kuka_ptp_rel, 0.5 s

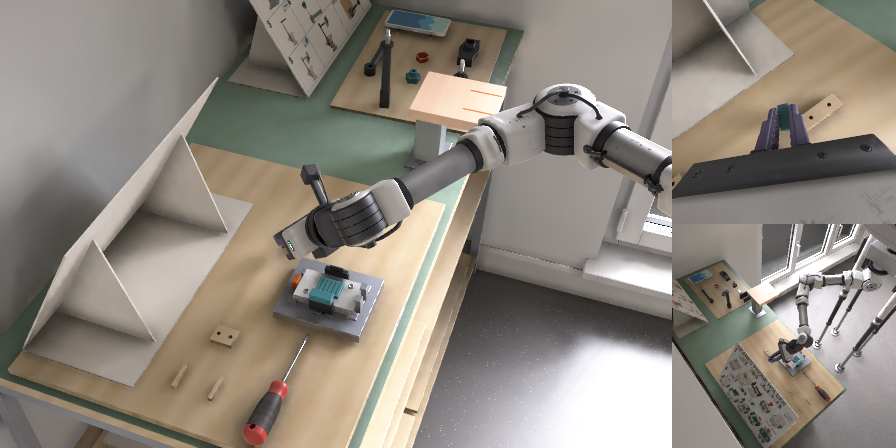R joints 46 83 -99 98 -147 76 89, 905 -39 903, 67 -32 -67, -44 -90 -1, 14. Torso joints 677. Base. Camera 500 813 1841, 25 -67 -70, -94 -34 0

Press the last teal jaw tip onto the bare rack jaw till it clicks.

PTP_REL {A1 12.09, A2 4.59, A3 -1.25, A4 21.74, A5 2.04, A6 -7.82, A7 -7.99}
GRIP(0.3)
